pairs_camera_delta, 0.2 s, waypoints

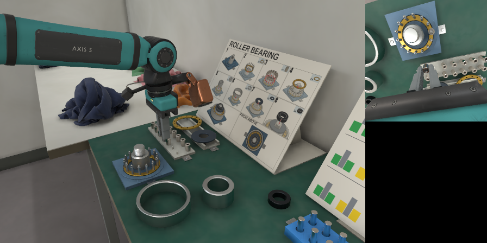R -52 32 830, 7 89 45, -45 -38 81, 15. Camera 486, -6 -89 -45

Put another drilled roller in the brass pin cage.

position x=-29 y=+13 z=-54 rotation rx=-0.2 ry=-0.1 rz=+0.1 grip=-6
